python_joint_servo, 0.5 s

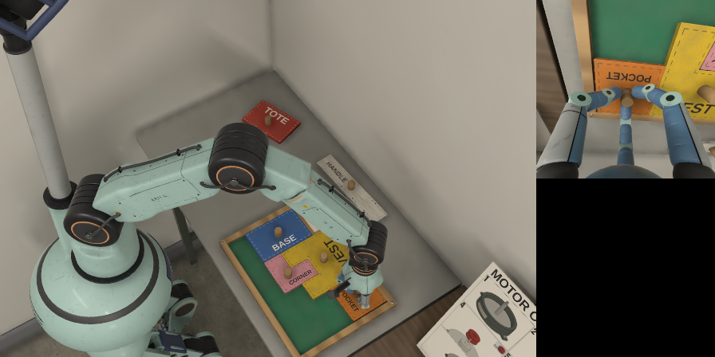R joints 34 45 87 9 42 -111, 449 -319 35, 1 2 -100, 34 94 2, 20, tips 0 -16 146, 16 10 146, -17 10 146. Torso joints 276. Base. Camera 15 -823 1425, 23 53 -81, 89 -46 -4
arm.servo_j([0.601, 0.794, 1.521, 0.149, 0.725, -1.937])
arm.gripper.move(0.020)
arm.move_thumb(0.000, -0.016, 0.146)
arm.move_index(0.016, 0.010, 0.146)
arm.move_middle(-0.017, 0.010, 0.146)
torso.move(0.276)
base.move(0.000, 0.000, 0.000)

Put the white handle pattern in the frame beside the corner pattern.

arm.servo_j([0.580, 0.717, 1.533, 0.137, 0.784, -1.836])
arm.gripper.move(0.037)
arm.move_thumb(0.000, -0.026, 0.147)
arm.move_index(0.024, 0.014, 0.146)
arm.move_middle(-0.023, 0.013, 0.147)
